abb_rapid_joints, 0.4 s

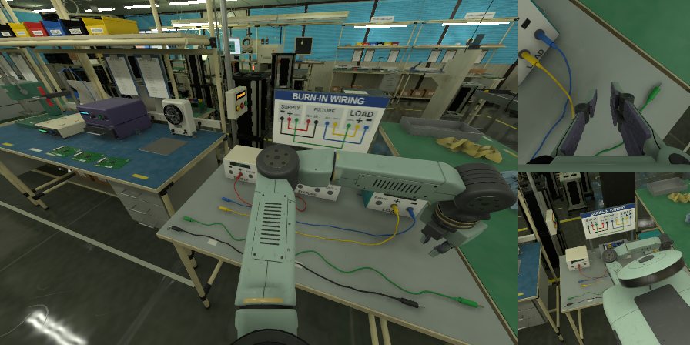R joints -9 105 82 109 88 77 -40, 580 -418 83, 18 -31 -93, -89 -46 -1, 22. Torso joints 572. Base. Camera 243 13 518, 80 12 -58, 15 -99 0
MoveAbsJ [-8.6,104.6,82.0,108.6,87.6,77.1,-40.1], vmax, fine, tool0;
g_MoveTo 22.0;
Set_torso [572.0];
Set_base [0.0,0.0,0.0];

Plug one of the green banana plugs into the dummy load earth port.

MoveAbsJ [-8.6,101.3,81.0,112.6,85.3,75.5,-25.9], vmax, fine, tool0;
